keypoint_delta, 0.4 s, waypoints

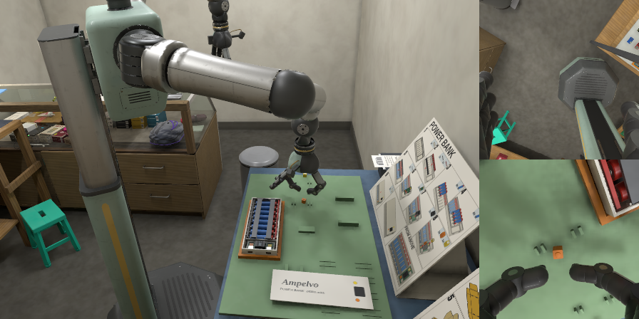R 151 688 964, 0 100 0, -86 0 52, 19, tips 0 -19 129, 23 97 134, 0 17 131, -23 101 130. L -90 433 1478, 0 100 0, 34 0 -94, 126, tips 0 76 145, 23 -74 147, 0 -74 147, -23 -74 147. Base. Camera 735, -3 50 87, 100 7 0

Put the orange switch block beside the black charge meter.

R500528500496500502503500496t500500500i500505495m500501500r500501499 L500500500 B500500500
